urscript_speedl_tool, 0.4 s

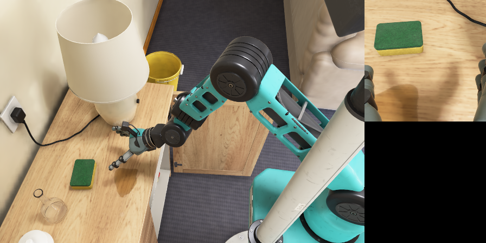R -202 811 492, -84 53 7, 5 -5 100, 106, tips 0 -64 122, 19 62 123, 0 62 123, -19 62 123. Camera 1716, 0 81 59, 100 0 0

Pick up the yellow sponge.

speedl(in_tool([0.058, -0.096, 0.161, 0.17, -0.08, -0.34]), a=5)
rq_move(0)
set_thumb([0.000, 0.000, 0.000])
set_index([0.000, 0.000, 0.000])
set_middle([0.000, 0.000, 0.000])
set_ring([0.000, 0.000, 0.000])
